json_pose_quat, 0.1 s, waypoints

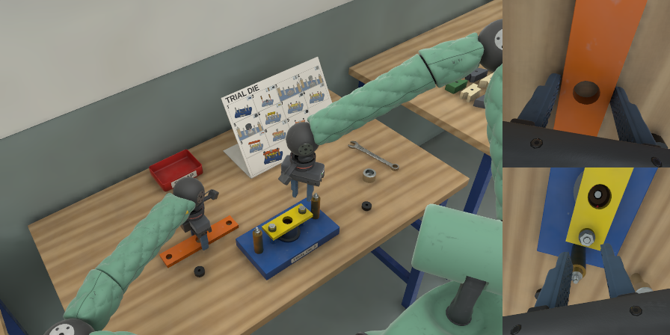R 612 14 169, 1 -1 -100, 76 65 0, 32. L 724 313 15, 0 0 -100, -98 -17 0, 56. Base. Camera -199 479 1147, 68 -27 -68, -42 -91 -7
{"right": {"position": [0.612, 0.014, 0.169], "rotation": [0.004, 0.421, 0.907, -0.001], "gripper": 0.032}, "left": {"position": [0.724, 0.313, 0.015], "rotation": [0.001, 0.766, -0.643, 0.001], "gripper": 0.056}, "base": [0.000, 0.000, 0.000]}

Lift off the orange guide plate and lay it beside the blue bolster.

{"right": {"position": [0.613, 0.013, 0.169], "rotation": [0.005, 0.419, 0.908, -0.001]}, "left": {"position": [0.724, 0.312, 0.015], "rotation": [0.001, 0.771, -0.637, 0.003], "gripper": 0.074}}
